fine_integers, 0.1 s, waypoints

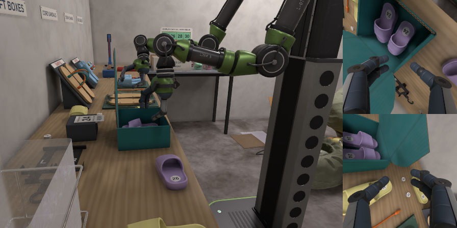R 646 -222 191, 57 59 -57, 79 -21 58, 46, tips 0 -32 145, 12 31 147, -12 31 147. L 575 110 151, 36 -34 -87, -46 75 -48, 45, tips 0 31 145, 12 -32 146, -12 -31 146. Base. Camera 649 943 428, -17 -93 -33, -98 17 2
64613,-22178,19124,-19529,-19618,-14580,4554,0,-3197,14510,1151,3071,14655,-1151,3064,14658,57544,11006,15093,-8144,26977,-6401,4540,0,3128,14506,1151,-3153,14616,-1152,-3090,14605,0,0,0

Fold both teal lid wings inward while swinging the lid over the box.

67482,-23189,20124,-21673,-12624,-14732,4563,0,-3235,14503,1152,3080,14612,-1151,3073,14614,58063,13961,15593,-14193,24421,-10755,4563,0,3220,14558,1151,-3174,14633,-1151,-3074,14621,-6,-2,-1
